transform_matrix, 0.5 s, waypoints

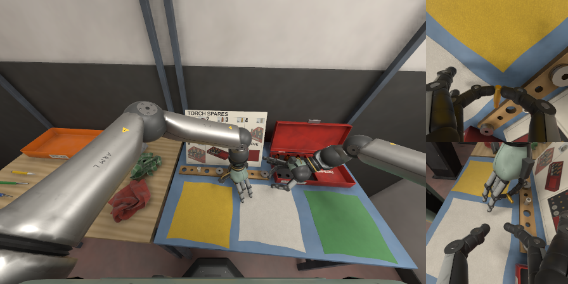R 449 -259 117, -4 75 -66, 99 10 5, 24, tips 0 -22 145, 23 103 129, 0 20 147, -23 103 129. L 477 -115 36, -2 -8 -100, 88 48 -6, 8, tips 0 15 129, 23 -78 145, 0 -10 131, -23 -78 145. Base. Head 0 45. Camera 137 -3 669, 70 0 -71, 0 -100 0
right matrix: -0.105 0.993 -0.045 0.449 0.657 0.103 0.747 -0.259 0.747 0.049 -0.664 0.117; gripper: 0.024; thumb: 0.000 -0.022 0.145; index: 0.023 0.103 0.129; middle: 0.000 0.020 0.147; ring: -0.023 0.103 0.129
left matrix: -0.482 0.876 -0.021 0.477 0.874 0.479 -0.078 -0.115 -0.059 -0.056 -0.997 0.036; gripper: 0.008; thumb: 0.000 0.015 0.129; index: 0.023 -0.078 0.145; middle: 0.000 -0.010 0.131; ring: -0.023 -0.078 0.145
base: 0.000 0.000 0.000
head: 0.000 0.785

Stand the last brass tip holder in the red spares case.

right matrix: -0.105 0.993 -0.045 0.451 0.650 0.103 0.753 -0.241 0.753 0.050 -0.656 0.117
left matrix: -0.419 0.908 0.009 0.473 0.886 0.411 -0.212 -0.115 -0.196 -0.081 -0.977 0.039; gripper: 0.000; thumb: 0.000 0.010 0.127; index: 0.023 -0.079 0.144; middle: 0.000 -0.004 0.127
